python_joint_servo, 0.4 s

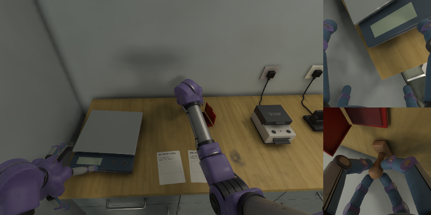R joints 25 0 82 -1 -82 -18, 776 -357 69, 59 -38 -71, 68 71 18, 28, tips 0 -26 179, 24 0 179, 0 21 179, -26 0 179. L joints -12 0 134 38 -114 128, 477 258 74, 48 0 -88, 0 -100 0, 195, tips 0 110 179, 110 0 179, 0 -110 179, -110 0 179. Camera 100 -20 713, 70 -17 -70, -24 -97 0
right.servo_j([0.437, -0.007, 1.432, -0.022, -1.426, -0.313])
right.gripper.move(0.028)
right.move_thumb(0.000, -0.026, 0.179)
right.move_index(0.024, 0.000, 0.179)
right.move_middle(0.000, 0.021, 0.179)
right.move_ring(-0.026, 0.000, 0.179)
left.servo_j([-0.209, 0.000, 2.339, 0.660, -1.996, 2.230])
left.gripper.move(0.195)
left.move_thumb(0.000, 0.110, 0.179)
left.move_index(0.110, 0.000, 0.179)
left.move_middle(0.000, -0.110, 0.179)
left.move_ring(-0.110, 0.000, 0.179)

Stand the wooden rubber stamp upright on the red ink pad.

right.servo_j([0.390, -0.022, 1.558, -0.024, -1.557, -0.227])
right.gripper.move(0.010)
right.move_thumb(0.000, -0.011, 0.172)
right.move_index(0.004, 0.000, 0.169)
right.move_middle(0.000, 0.006, 0.170)
right.move_ring(-0.007, 0.000, 0.170)
